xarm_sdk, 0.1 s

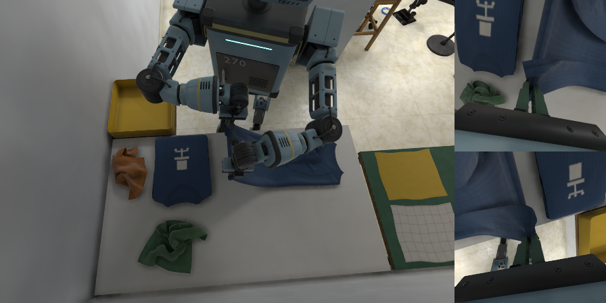R 306 -18 241, 4 -15 -99, 31 -94 16, 6. L 517 54 239, 4 -16 -99, -30 94 -17, 7. Base. Camera 756 90 1114, -34 -9 -94, -26 96 1
right.set_servo_cartesian([306.2, -17.9, 240.6, 170.9, 0.7, 18.1])
right.set_gripper_position(48)
left.set_servo_cartesian([517.0, 54.3, 238.8, -170.2, -0.5, -162.1])
left.set_gripper_position(56)
base.move(0.0, 0.0, 0.0)

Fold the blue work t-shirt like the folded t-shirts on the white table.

right.set_servo_cartesian([306.1, -18.0, 240.6, 170.9, 0.7, 18.1])
right.set_gripper_position(51)
left.set_servo_cartesian([517.0, 54.2, 238.7, -170.2, -0.5, -162.1])
left.set_gripper_position(33)
base.move(-1.1, 3.3, 0.0)
